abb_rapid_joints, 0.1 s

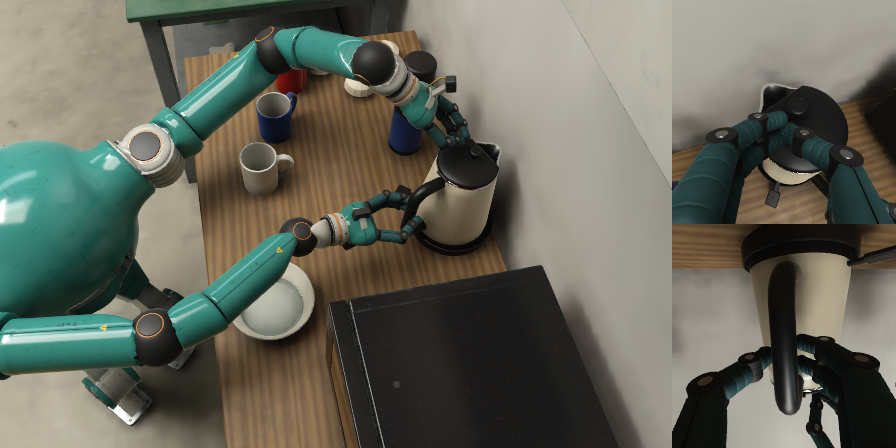R joints 136 -1 -80 51 23 -28 -14, 597 427 134, 58 79 -18, -81 59 -1, 17, tips 0 -17 145, 12 18 147, -12 16 147. L joints 121 107 -52 90 -105 82 -52, 611 549 254, 67 31 -67, 42 -91 0, 0, tips 0 4 144, 12 -5 146, -12 -4 146. Torso joints 225. Camera 797 -200 1145, -26 44 -86, 83 55 3
T_ROB_R: MoveAbsJ [136.0,-0.7,-80.5,51.1,22.5,-27.8,-14.0], vmax, fine, tool0;
T_ROB_R: g_MoveTo 17.2;
T_ROB_R: Set_thumb [0.0,-17.2,144.9];
T_ROB_R: Set_index [11.5,17.8,147.0];
T_ROB_R: Set_middle [-11.5,16.4,146.8];
T_ROB_L: MoveAbsJ [120.7,106.7,-52.0,90.2,-105.4,82.0,-52.4], vmax, fine, tool0;
T_ROB_L: g_MoveTo 0.0;
T_ROB_L: Set_thumb [0.0,4.3,144.4];
T_ROB_L: Set_index [11.5,-5.0,146.0];
T_ROB_L: Set_middle [-11.5,-3.9,146.5];
Set_torso [225.2];

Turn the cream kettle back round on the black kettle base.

T_ROB_R: MoveAbsJ [135.8,-0.3,-80.4,52.1,22.1,-28.2,-13.8], vmax, fine, tool0;
T_ROB_R: g_MoveTo 22.6;
T_ROB_R: Set_thumb [0.0,-20.2,144.9];
T_ROB_R: Set_index [11.5,20.8,147.0];
T_ROB_R: Set_middle [-11.5,19.4,146.8];
T_ROB_L: MoveAbsJ [122.1,107.0,-50.2,93.4,-105.3,85.9,-50.3], vmax, fine, tool0;
T_ROB_L: Set_thumb [0.0,2.3,143.5];
T_ROB_L: Set_index [11.5,-4.6,145.1];
T_ROB_L: Set_middle [-11.5,-2.0,145.7];
